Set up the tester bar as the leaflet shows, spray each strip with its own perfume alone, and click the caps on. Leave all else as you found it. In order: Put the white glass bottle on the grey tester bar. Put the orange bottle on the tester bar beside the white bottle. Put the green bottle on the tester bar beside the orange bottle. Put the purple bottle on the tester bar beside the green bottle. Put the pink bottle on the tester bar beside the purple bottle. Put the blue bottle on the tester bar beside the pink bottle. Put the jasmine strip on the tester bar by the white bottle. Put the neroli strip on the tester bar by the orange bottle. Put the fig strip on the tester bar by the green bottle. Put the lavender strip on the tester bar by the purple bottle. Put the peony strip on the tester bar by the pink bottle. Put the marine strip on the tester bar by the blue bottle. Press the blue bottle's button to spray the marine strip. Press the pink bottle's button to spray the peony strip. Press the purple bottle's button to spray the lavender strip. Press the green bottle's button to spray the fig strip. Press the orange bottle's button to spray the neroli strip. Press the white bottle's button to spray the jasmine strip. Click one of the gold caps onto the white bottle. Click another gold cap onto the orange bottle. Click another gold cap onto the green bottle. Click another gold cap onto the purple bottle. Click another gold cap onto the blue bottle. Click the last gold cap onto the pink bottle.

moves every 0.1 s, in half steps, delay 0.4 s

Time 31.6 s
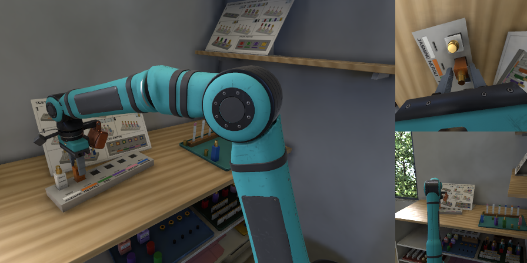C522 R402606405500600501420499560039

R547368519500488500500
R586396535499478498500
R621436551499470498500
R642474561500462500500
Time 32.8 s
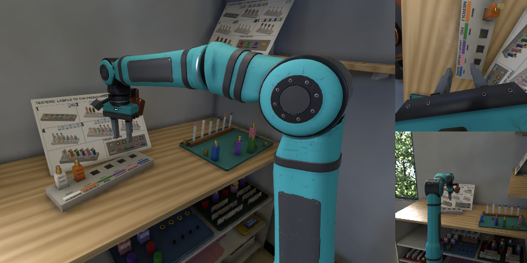C522 R444580423499600500403499525042

R655502566502460498500
R655502567500458498500
R655504567500460498500
R654504568500458498500
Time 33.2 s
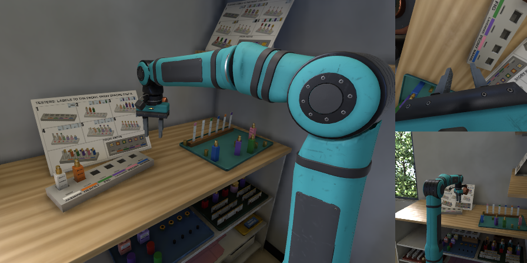C522 R466581433499600500400499505042

R655504568502460498500
R655504567502458498500
R655502567502460499500
R655504567501458498500
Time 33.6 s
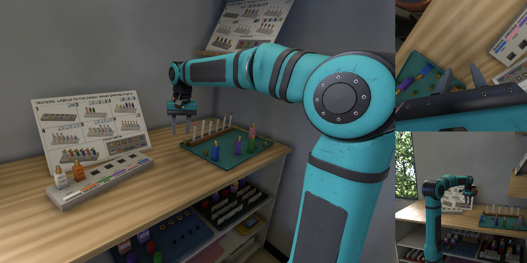C522 R491582444499600499402499481042

R654504567501460498500
R654504568501458498500
R653502566501460498500
R655502566501458498500
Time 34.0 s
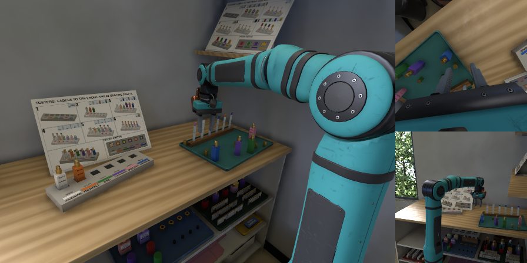C522 R519582457499600500410499456042

R655504566501460498500
R650508567501460498500
R645514564501462499500
R618526553500468497500
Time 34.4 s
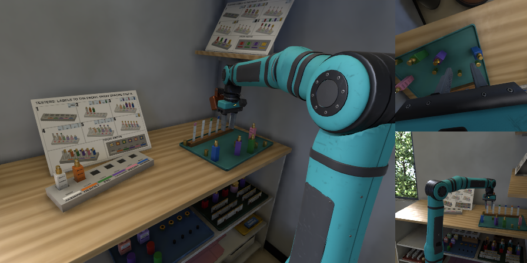C522 R544583468499600500423499436042

R578536533500478497500
R538536516
hold
R503508500
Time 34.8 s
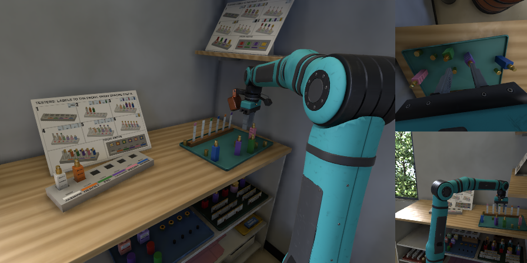C522 R566585477499600500437499422042

hold
hold
hold
hold
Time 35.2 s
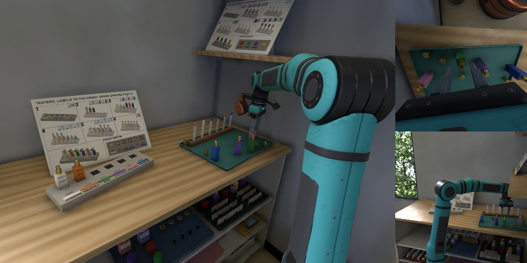C522 R573590480500600500443499418042

hold
R498498497
R495498496
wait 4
R499510498500504500500
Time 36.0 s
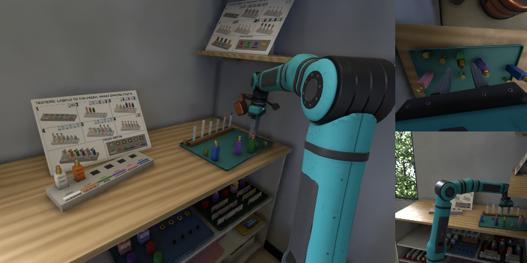C522 R573591480500600500442500418042

R499528498500508500500
R499556498500510500500
R499574498
R499572496502504499500
R499558496503502500492
R499532496
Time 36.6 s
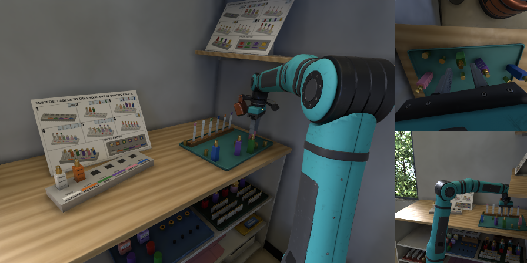C522 R573592480500600500441500419042

hold
R499502498500500500500
R499498498500500500466
hold
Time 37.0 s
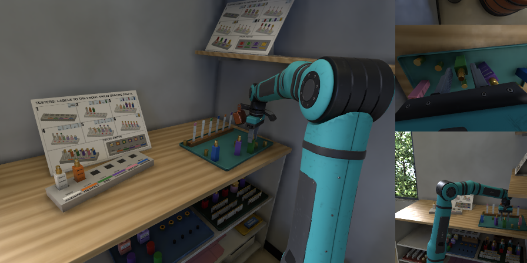C522 R573604480500600500438500421038

hold
hold
R499494498
R499474498
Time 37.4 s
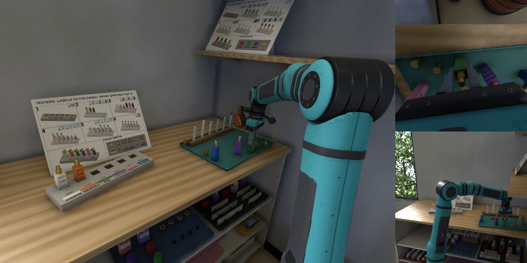C522 R573606480500600500438500421026

R498448497
R497416492
R491394489
R477388470
R459392451
R448398434
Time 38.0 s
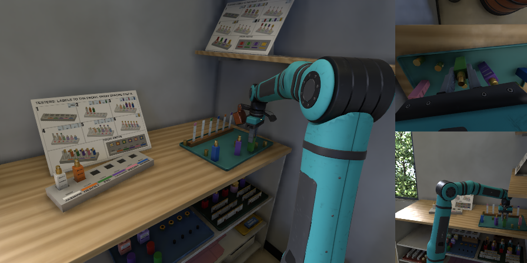C522 R573602480500600500438500421026

R443404430
R443426433
R437452443
R422480462
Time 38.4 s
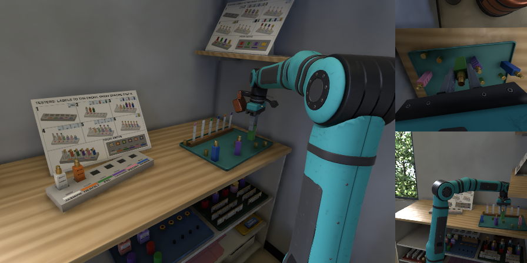C522 R569584475500600501438500421026

R401498484
R375514506498506501500
R357522518498514501500
R351524519500526500500
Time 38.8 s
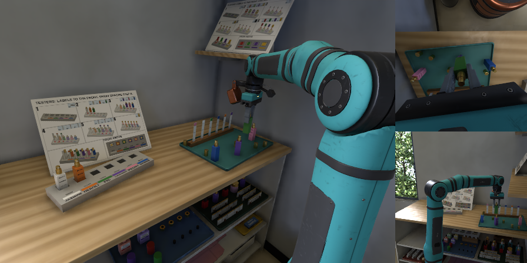C522 R557573464500600501438501421026

R355522507500534500500
R359520481501540501500
R363518453501544501500
R360516431501548501500
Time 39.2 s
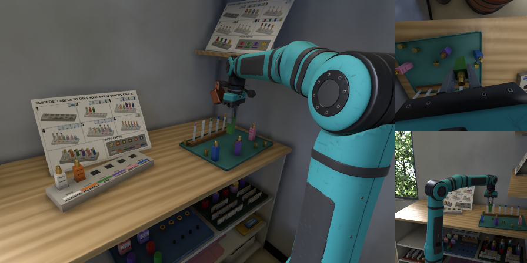C522 R539575466500600500435500424026

R358516421502552501500
R354516420501554503500
R353514422501554503500
R351512422499554502500
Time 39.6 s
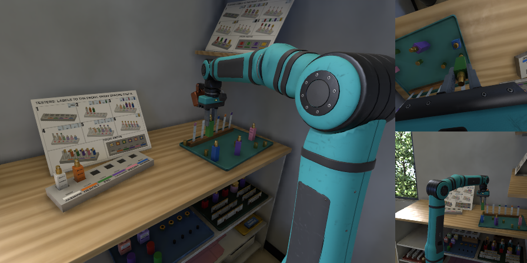C522 R515579463501600500419501441026

R351510425499554502500
R349506427499554502500
R348504430500554502500
R346502432500554502500
